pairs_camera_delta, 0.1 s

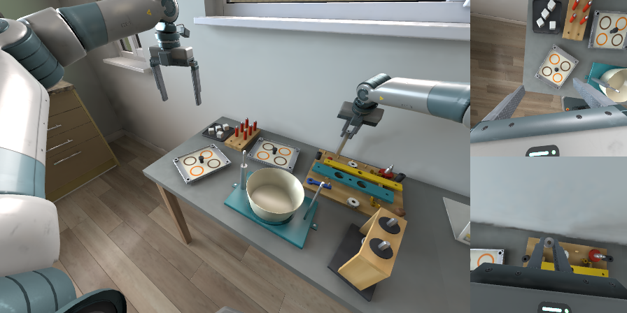R 490 -97 756, 24 43 87, 84 36 -41, 22. L -199 -212 638, 0 75 66, 96 18 -21, 128. Base. Head 16 41. Camera 572, 0 -75 -66

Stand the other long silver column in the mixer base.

R: position x=-13 y=-26 z=-45 grip=-11 | L: position x=+0 y=+0 z=+0 | base forward=+0 left=+0 turn_left=+0.0
